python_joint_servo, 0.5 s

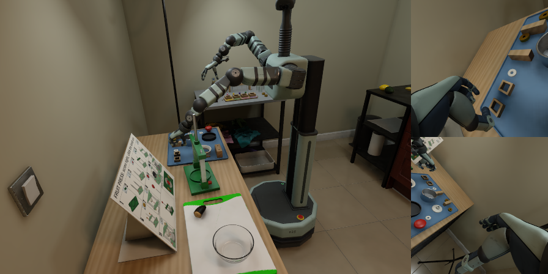R joints 157 59 44 127 54 -2 -32, 464 -234 1157, 6 10 -99, 98 17 8, 81, tips 13 -10 103, 18 89 104, 3 90 105, -11 90 102. L joints 100 -3 -39 54 -40 0 15, 682 263 927, 0 0 -100, -98 22 0, 19, tips 14 -17 91, 14 -62 92, 5 -37 62, -8 -34 55. Torso joints 797. Base. Camera 542 1376 1529, -1 -89 -45, -100 4 -7
right.servo_j([2.743, 1.026, 0.763, 2.211, 0.945, -0.043, -0.566])
right.gripper.move(0.081)
right.move_thumb(0.013, -0.010, 0.103)
right.move_index(0.018, 0.089, 0.104)
right.move_middle(0.003, 0.090, 0.105)
right.move_ring(-0.011, 0.090, 0.102)
left.servo_j([1.747, -0.060, -0.684, 0.948, -0.698, 0.007, 0.258])
left.gripper.move(0.019)
left.move_thumb(0.014, -0.017, 0.091)
left.move_index(0.014, -0.062, 0.092)
left.move_middle(0.005, -0.037, 0.062)
left.move_ring(-0.008, -0.034, 0.055)
torso.move(0.797)
base.move(0.000, 0.000, 0.000)

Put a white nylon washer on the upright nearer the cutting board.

right.servo_j([2.741, 1.019, 0.765, 2.212, 0.944, -0.042, -0.559])
left.servo_j([1.745, -0.055, -0.684, 0.944, -0.700, 0.007, 0.257])
left.move_middle(0.006, -0.037, 0.062)
left.move_ring(-0.008, -0.034, 0.056)
base.move(0.005, -0.023, -0.097)
